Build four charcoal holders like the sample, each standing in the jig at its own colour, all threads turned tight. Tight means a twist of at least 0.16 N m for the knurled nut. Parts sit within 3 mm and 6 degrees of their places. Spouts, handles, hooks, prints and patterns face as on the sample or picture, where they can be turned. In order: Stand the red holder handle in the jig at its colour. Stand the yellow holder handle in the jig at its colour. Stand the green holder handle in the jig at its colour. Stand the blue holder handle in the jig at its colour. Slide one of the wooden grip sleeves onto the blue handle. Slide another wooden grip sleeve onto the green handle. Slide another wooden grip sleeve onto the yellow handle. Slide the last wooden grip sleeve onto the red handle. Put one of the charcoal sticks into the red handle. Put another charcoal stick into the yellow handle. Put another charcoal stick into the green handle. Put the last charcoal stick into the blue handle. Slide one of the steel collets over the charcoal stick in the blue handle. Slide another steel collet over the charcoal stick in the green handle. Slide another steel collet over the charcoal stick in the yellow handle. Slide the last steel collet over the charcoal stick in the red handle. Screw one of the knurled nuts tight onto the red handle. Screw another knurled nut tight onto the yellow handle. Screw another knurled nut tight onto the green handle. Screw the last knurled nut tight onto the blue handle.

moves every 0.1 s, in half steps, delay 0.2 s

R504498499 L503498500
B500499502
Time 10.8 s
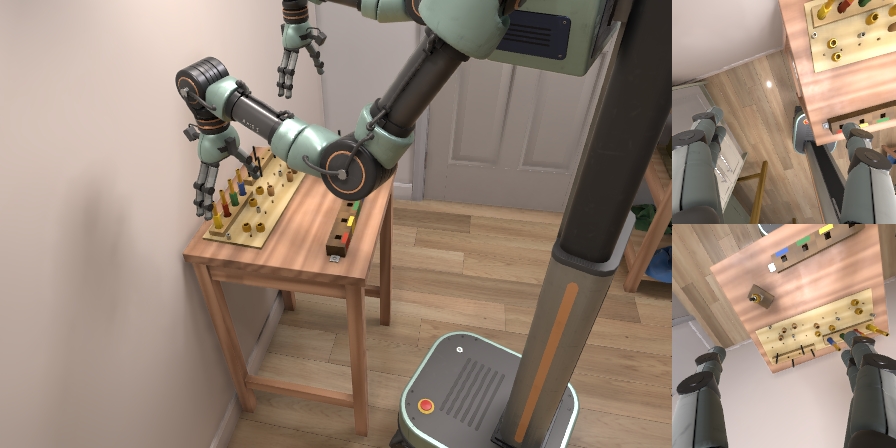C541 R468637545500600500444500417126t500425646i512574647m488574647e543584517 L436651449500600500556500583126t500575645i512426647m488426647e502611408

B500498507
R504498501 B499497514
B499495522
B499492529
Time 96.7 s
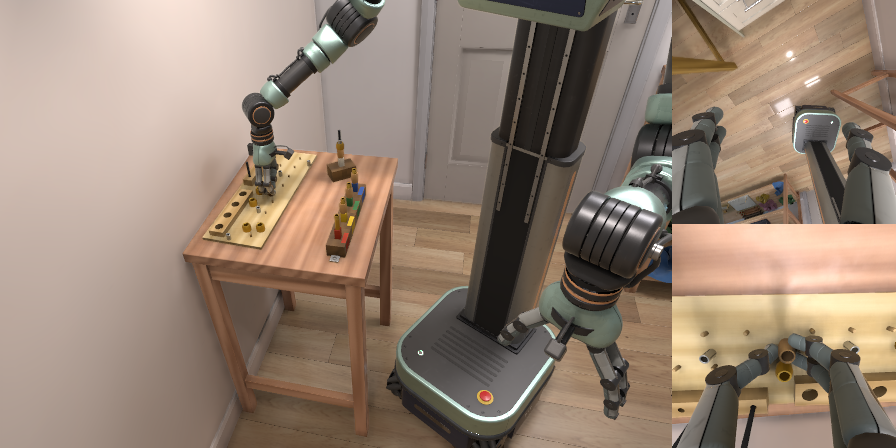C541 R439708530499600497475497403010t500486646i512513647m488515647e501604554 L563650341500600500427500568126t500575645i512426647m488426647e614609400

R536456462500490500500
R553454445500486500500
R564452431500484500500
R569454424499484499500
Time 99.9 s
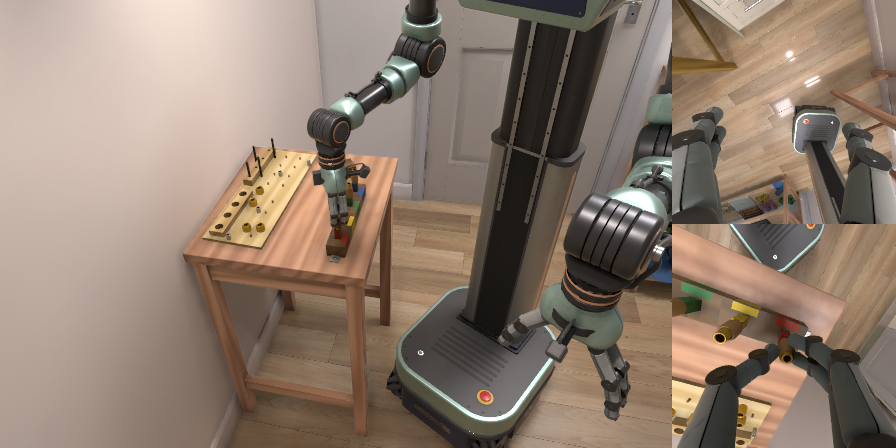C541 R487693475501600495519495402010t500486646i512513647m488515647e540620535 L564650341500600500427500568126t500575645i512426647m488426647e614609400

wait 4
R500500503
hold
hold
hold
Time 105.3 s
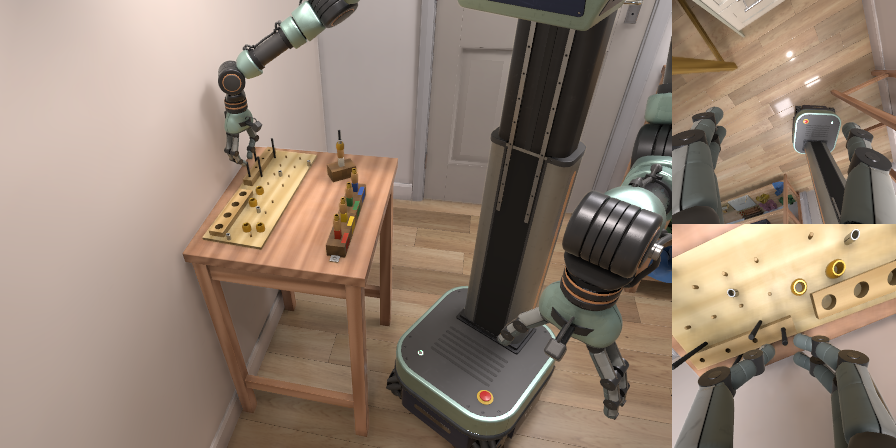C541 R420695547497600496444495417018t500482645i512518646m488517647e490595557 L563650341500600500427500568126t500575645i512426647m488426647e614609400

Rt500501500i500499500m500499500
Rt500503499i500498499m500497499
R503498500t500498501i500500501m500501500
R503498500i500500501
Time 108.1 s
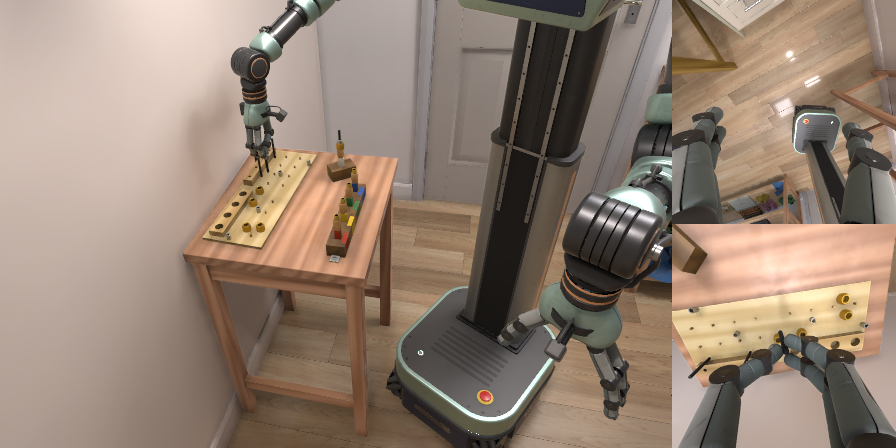C541 R440676525498600496465496406000t500491645i512508647m488507646e495583575 L563650341500600500427500568126t500575645i512426647m488426647e614609400

R571476422499476499500
R571476422499476499500
R570478423500476500500
R571480424500476500500
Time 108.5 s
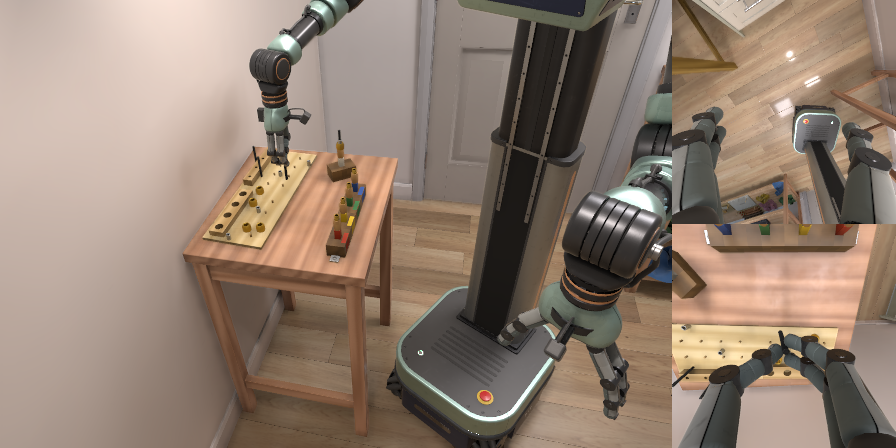C541 R454672510499600496481496402000t500491645i512508647m488507646e500590573 L563650341500600500427500568126t500575645i512426647m488426647e614609400

R571480422500476500500
R569482424500476500500
R567484429499478499500
R560488436499480499500
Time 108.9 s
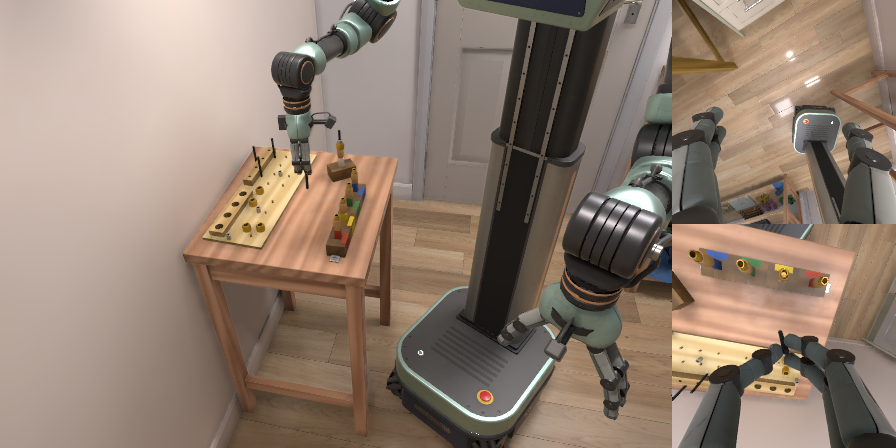C541 R470667491500600496501496400000t500491645i512508647m488507646e513606562 L563650341500600500427500568126t500575645i512426647m488426647e614609400

R549494450500484500500
R540500461500486500500
R530504471500490500500
R519510482500494500500
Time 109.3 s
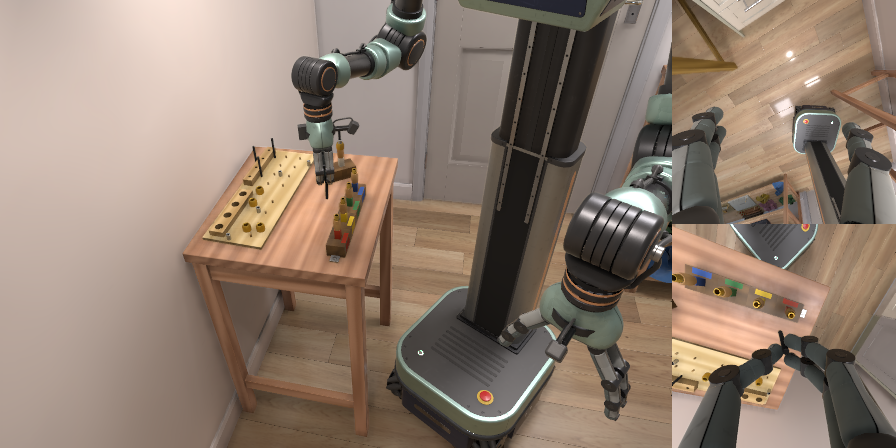C541 R482666477501600495515495401000t500491645i512508647m488507646e529617544 L564650341500600500427500568126t500575645i512426647m488426647e614609400

R507516493
R501516501
R500510503
R500506503
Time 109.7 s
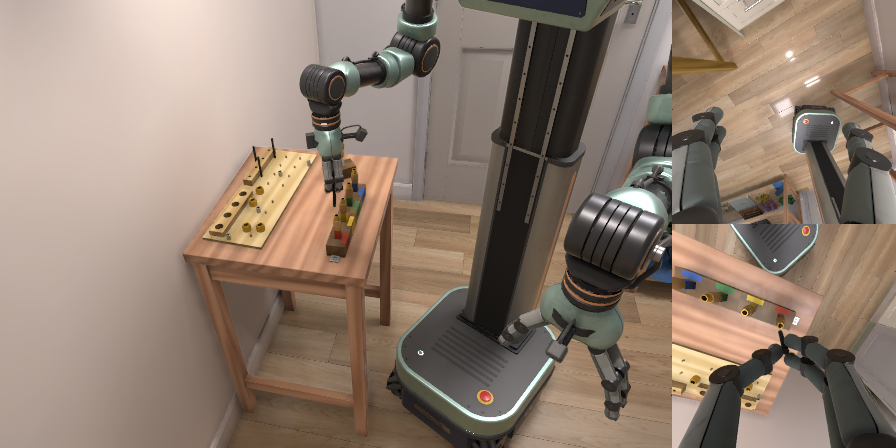C541 R486668474501600496519495402000t500491645i512508647m488507646e536619537 L564650341500600500427500568126t500575645i512426647m488426647e614609400

hold
hold
hold
hold
hold
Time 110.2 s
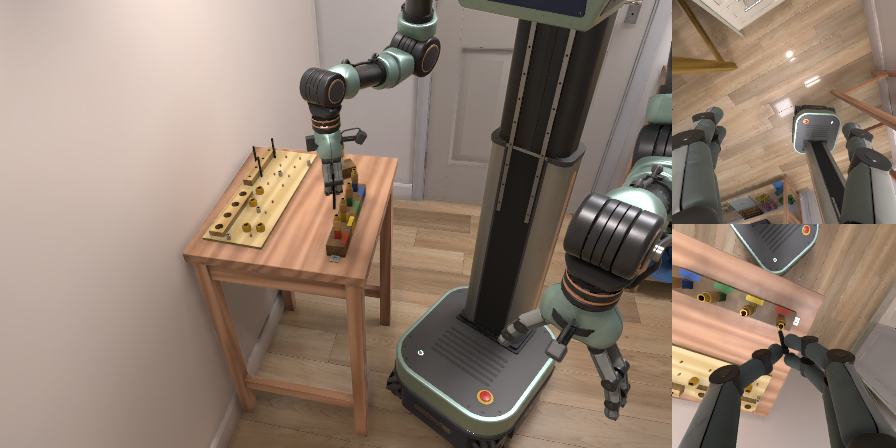C541 R485670474501600495519495402000t500491645i512508647m488507646e537619537 L564650341500600500427500568126t500575645i512426647m488426647e614609400

R500500503
hold
R500498503
R500498503
hold
R501500501499500499500
R501510504493500493500
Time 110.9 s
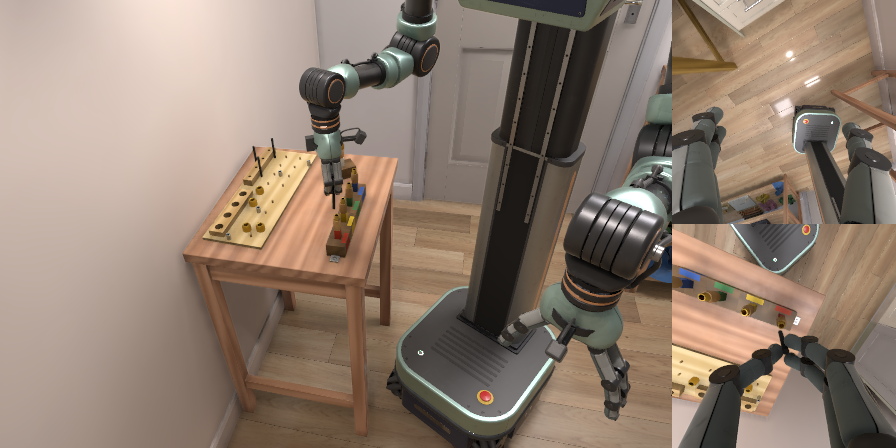C541 R485670474501600495519495402000t500491645i512508647m488507646e536619537 L564650341500600500427500568126t500575645i512426647m488426647e614609400

R501520507489500489500
R501520507492500491500
R501514504496500496500
R501510501
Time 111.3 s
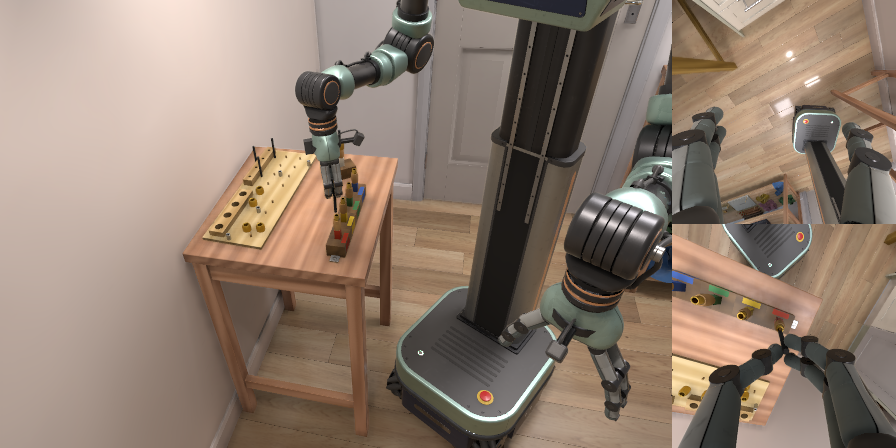C541 R485673474506599491518490402000t500491645i512508647m488507646e533618541 L564650341500600500427500568126t500575645i512426647m488426647e614609400

R501508501
hold
hold
hold
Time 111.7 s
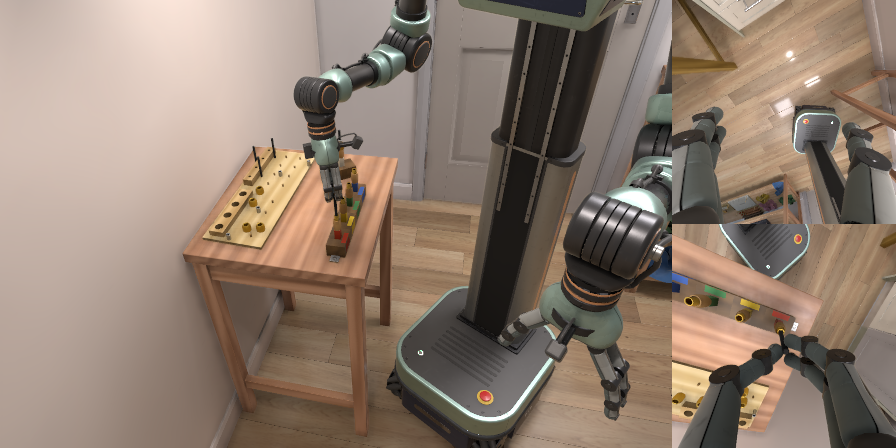C541 R485675475507599490518488402000t500491645i512508647m488507646e532618542 L564650341500600500427500568126t500575645i512426647m488426647e614609400

R501510501
R501522501
R501522501
R501516501
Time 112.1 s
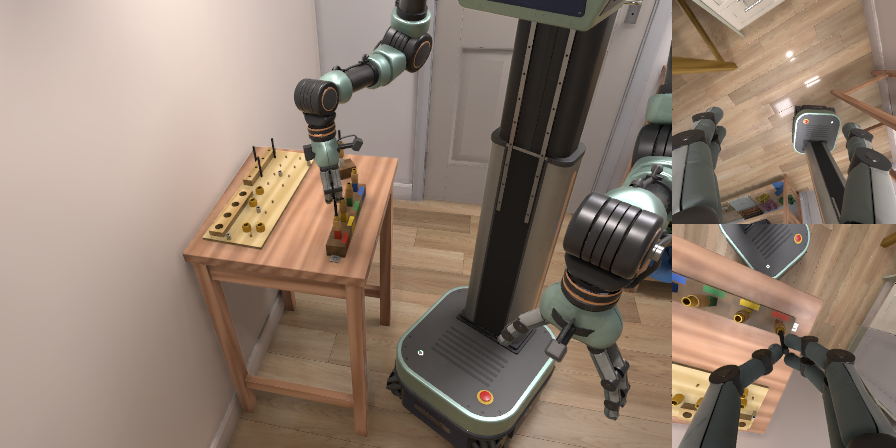C541 R485677475507599489518488402000t500491645i512508647m488507646e532618542 L563650341500600500427500568126t500575645i512426647m488426647e614609400

R501508501
hold
hold
hold
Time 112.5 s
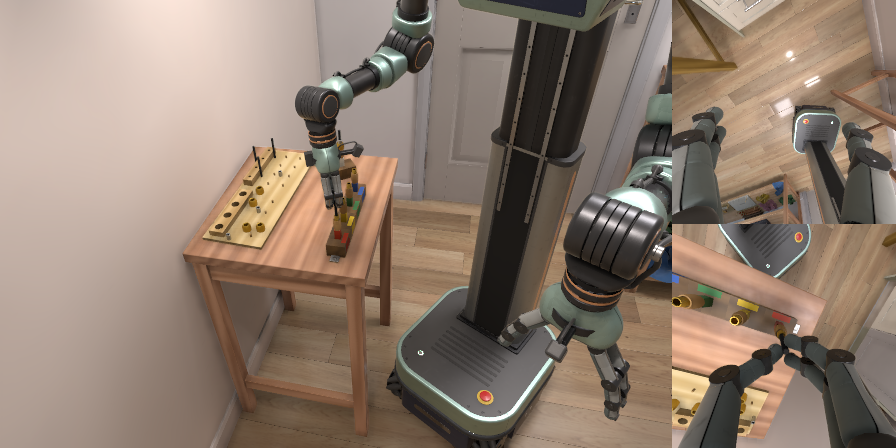C541 R485680475507599490518488402000t500491645i512508647m488507646e533618541 L564650341500600500427500568126t500575645i512426647m488426647e614609400

Rt500501500i500499499
R501496501t500499500i500499500
R501494501t500498500i500502500m500502500
R501492501t500497500i500503500m500503500
R500484503t500496500i500505500m500505500
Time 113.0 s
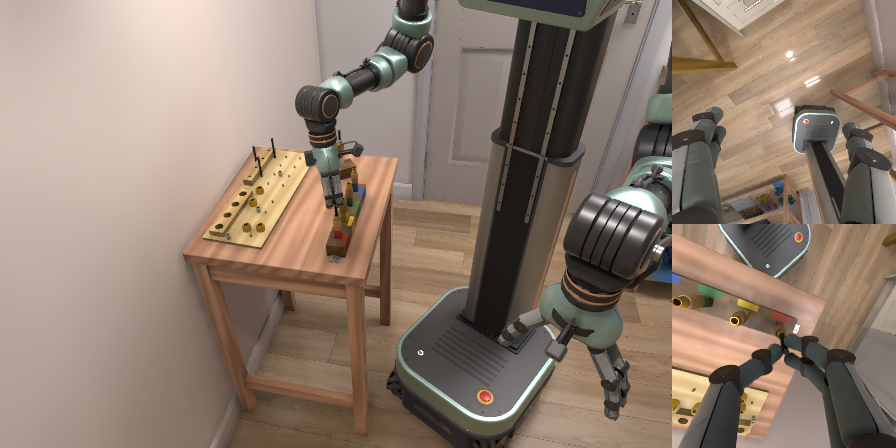C541 R485680475507599489518488402001t500490645i512509647m488507646e533618541 L564650341500600500427500568126t500575645i512426647m488426647e614609400

R499472504i500505500m500505500
R496456510500502500500t500497500m500504500
R488446520501506499500m500503501
R470454544503510500500
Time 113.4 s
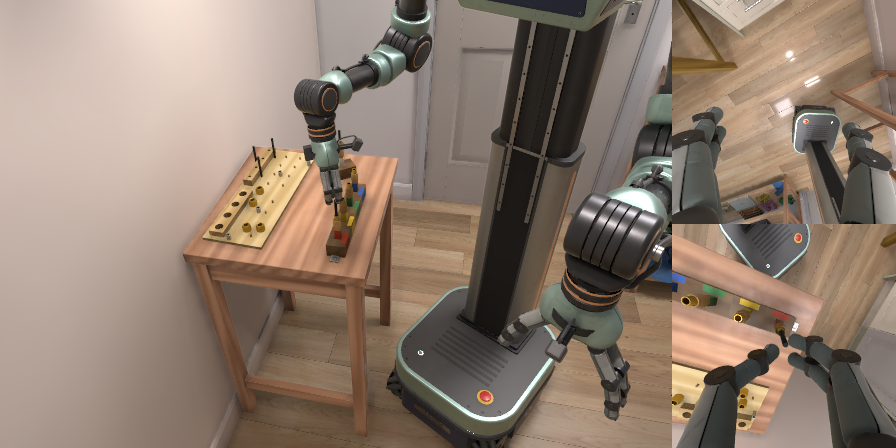C541 R485675475507599490518488402010t500486645i512514647m488512646e532618542 L564650341500600500427500568126t500575645i512426647m488426647e614609400

R451468567503516500500
R443486581503520500500
R438498586501522501500
R440508584501522501500
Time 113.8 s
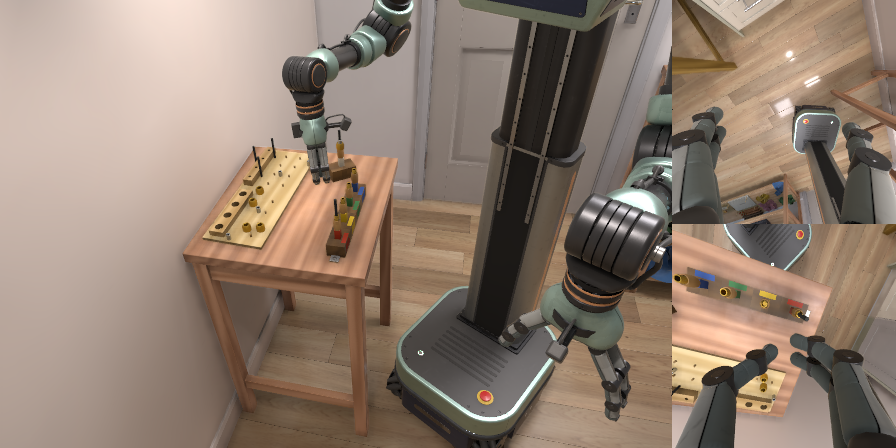C541 R477667485506599491509490401013t500485645i512515647m488514647e521612554 L564650341500600500427500568126t500575645i512426647m488426647e614609400

R441514583503520500500
R441516580503520503500
R440518581503520503500
R441522583501520501500
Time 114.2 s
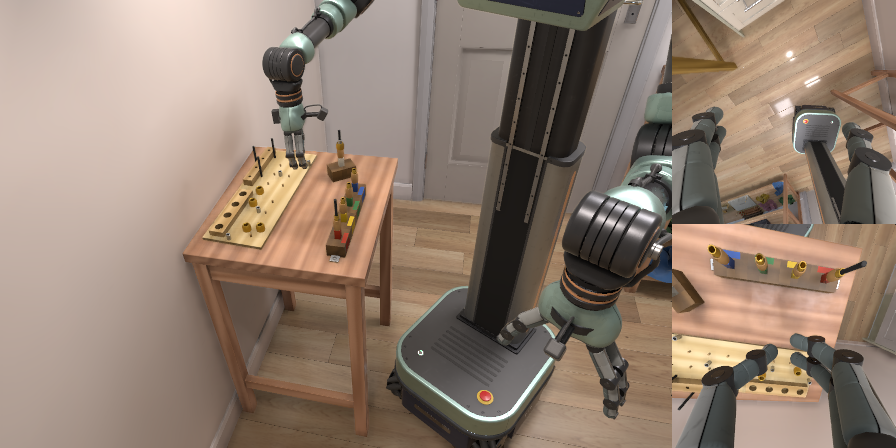C541 R464669504504600492493492401013t500484645i512515647m488514647e504593572 L563650341500600500427500568126t500575645i512426647m488426647e614609400

R441524583501520501500
R443526581503520503500
R444528580503522503500
R445530579503520503500
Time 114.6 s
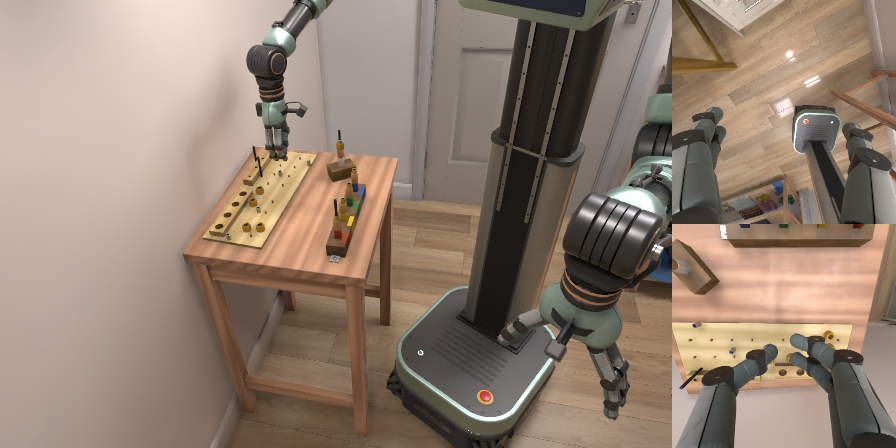C541 R450675522502600493478494403013t500484645i512515647m488514647e496579579 L563650341500600500427500568126t500575645i512426647m488426647e614609400

R445532579503520503500
R445534579503520503500
R447534574503518503500
R453536566501516501500
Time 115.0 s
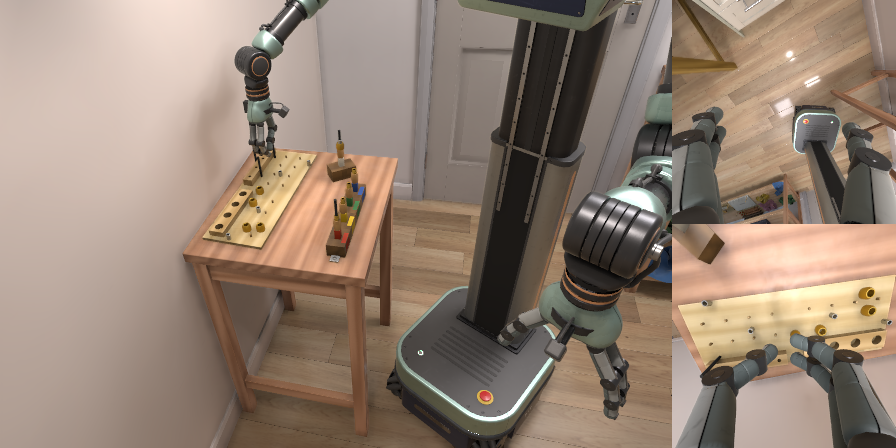C541 R439681537500600494464495407013t500484645i512515647m488514647e494579578 L563650341500600500427500568126t500575645i512426647m488426647e614609400

R464532552501514501500
R480524534503510503500
R490516518
hold
